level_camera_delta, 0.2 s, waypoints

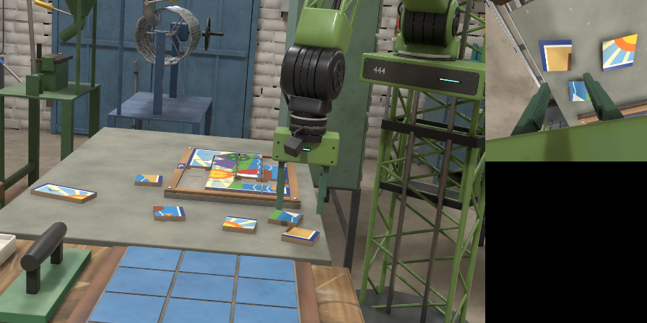R 129 361 1167, 0 100 0, -99 0 11, 60. Base. Camera 391, 2 24 97, 100 -8 0

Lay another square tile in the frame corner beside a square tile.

R503514459500526500500 B500500500
